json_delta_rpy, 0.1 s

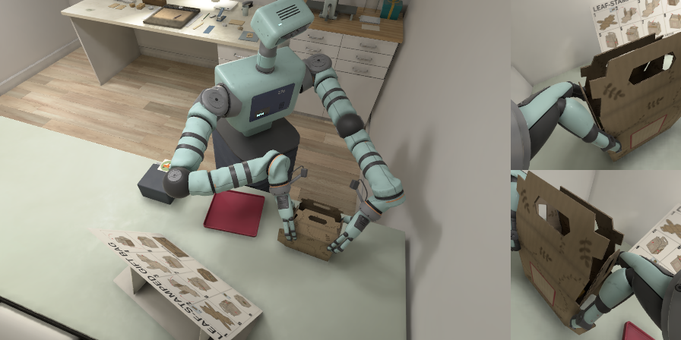R 520 -172 92, 23 30 -93, 79 -61 0, 81, tips 11 -14 100, 17 91 102, 3 93 102. L 618 -93 102, -40 -29 -87, -60 80 1, 81, tips 13 9 103, 17 -91 103, 3 -87 106. Base. Camera 834 -521 872, -55 35 -76, 51 86 2

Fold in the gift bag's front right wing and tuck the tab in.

{"right": {"position": {"x": -0.1, "y": -0.4, "z": -0.1}, "thumb": {"thumb_x": -0.3, "thumb_y": -3.4, "thumb_z": -1.1}, "index": {"index_x": 0.9, "index_y": 1.7, "index_z": -0.9}, "middle": {"middle_x": 0.0, "middle_y": -0.6, "middle_z": 1.1}}, "left": {"position": {"x": -1.6, "y": 5.0, "z": 0.0}, "rotation": {"roll": 0.0, "pitch": 0.0, "yaw": 2.5}, "grip": 0.87}}
